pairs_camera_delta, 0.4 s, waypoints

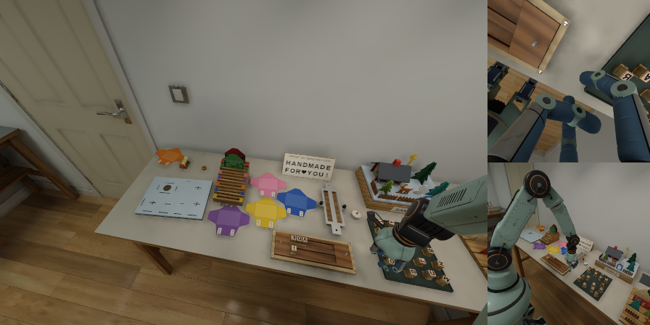R 433 308 610, -1 71 70, 99 11 -10, 36, tips 0 29 102, 23 11 148, -19 11 147. Base. Head 11 44. Camera 737, 0 -71 -70

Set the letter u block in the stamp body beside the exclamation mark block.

position x=+158 y=+24 z=-12 rotation rx=+0.0 ry=+0.0 rz=-0.7 grip=+1 thumb thumb_x=+0 thumb_y=+0 thumb_z=+0 index index_x=+0 index_y=+0 index_z=+0 middle middle_x=+0 middle_y=+0 middle_z=+0 | base forward=+0 left=+0 turn_left=+0.0
